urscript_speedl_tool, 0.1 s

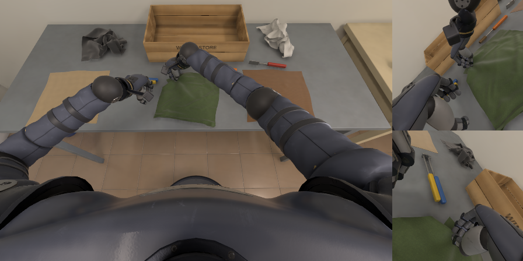R -102 579 532, 0 100 -2, -66 1 75, 0, tips 16 44 121, 21 57 124, 4 57 124, -12 54 121, -27 56 109. L -202 518 390, 0 99 11, -22 11 -97, 45, tips 15 -17 124, 21 -77 125, 4 -76 125, -12 -77 122, -28 -79 110. Base. Head 0 66. Camera 597, 0 91 41, 100 0 0

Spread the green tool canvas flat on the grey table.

speedl(in_tool([0.000, 0.000, 0.000, 0.00, 0.00, 0.00]), a=5) # right
rq_move(255) # right
set_thumb([-0.002, -0.023, 0.009]) # right
set_index([0.001, 0.017, 0.002]) # right
set_middle([0.000, 0.011, 0.006]) # right
set_ring([0.000, 0.014, 0.000]) # right
set_little([-0.005, 0.020, 0.000]) # right
speedl(in_tool([0.000, 0.000, 0.000, 0.00, 0.00, 0.00]), a=5) # left
rq_move(136) # left
set_thumb([0.000, 0.000, 0.000]) # left
set_index([0.000, 0.000, 0.000]) # left
set_middle([0.000, 0.000, 0.000]) # left
set_ring([0.000, 0.000, 0.000]) # left
set_little([0.000, 0.000, 0.000]) # left
set_base([0.000, 0.000, 0.00])
set_head([0.00, 0.00])
